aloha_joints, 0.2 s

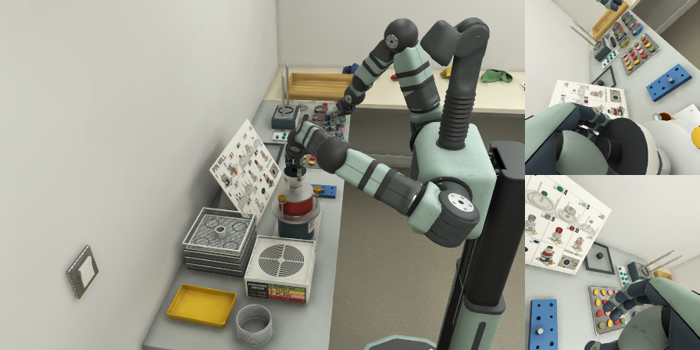R joints 162 2 -37 134 1 5 16, 373 -443 328, -1 0 -100, 65 -76 -1, 35, tips 13 16 104, 20 63 105, 5 63 105, -8 34 56. L joints 110 -16 67 65 34 -16 -63, 481 -231 277, 0 1 -100, -34 94 1, 71, tips 13 2 105, 18 -81 105, 3 -82 105, -11 -78 102. Torso joints 817. Base. Camera 290 1048 1118, 20 -81 -55, -98 -20 -5
[1.918, -0.284, 1.169, 1.130, 0.599, -0.284, -1.105, 0.88, 0.013, 0.002, 0.105, 0.018, -0.081, 0.105, 0.003, -0.082, 0.105, -0.011, -0.078, 0.102, 2.833, 0.039, -0.651, 2.341, 0.012, 0.090, 0.275, 0.43, 0.013, 0.016, 0.104, 0.020, 0.063, 0.105, 0.005, 0.063, 0.105, -0.008, 0.034, 0.056, 0.817, 0.000, 0.000, 0.000]

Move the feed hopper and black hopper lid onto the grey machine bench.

[1.966, -0.271, 1.191, 1.141, 0.617, -0.316, -1.089, 0.70, 0.013, -0.015, 0.106, 0.017, -0.070, 0.106, 0.003, -0.077, 0.105, -0.011, -0.075, 0.102, 2.833, 0.039, -0.651, 2.342, 0.012, 0.091, 0.275, 0.43, 0.013, 0.016, 0.104, 0.020, 0.063, 0.105, 0.005, 0.063, 0.105, -0.008, 0.034, 0.056, 0.817, 0.000, 0.000, 0.000]
